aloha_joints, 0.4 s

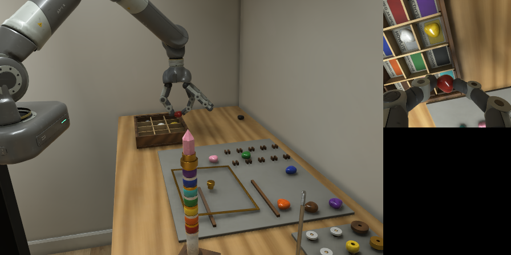R joints -55 44 -8 84 -14 64 35, 471 461 114, 1 -7 -100, 100 -8 1, 25, tips 0 -29 178, 30 126 156, 0 19 175, -30 126 155. Torso joints 744. Base. Camera 555 -752 486, -3 94 -35, 100 2 -3
[-0.961, 0.767, -0.141, 1.475, -0.242, 1.111, 0.602, 0.17, 0.000, -0.029, 0.178, 0.030, 0.126, 0.156, 0.000, 0.019, 0.175, -0.030, 0.126, 0.155, 0.744, 0.000, 0.000, 0.000]

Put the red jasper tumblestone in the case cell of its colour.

[-1.127, 0.834, -0.190, 1.361, -0.191, 1.189, 0.968, 0.07, 0.000, -0.020, 0.176, 0.030, 0.126, 0.156, 0.000, 0.007, 0.170, -0.030, 0.126, 0.155, 0.744, 0.000, 0.000, 0.000]
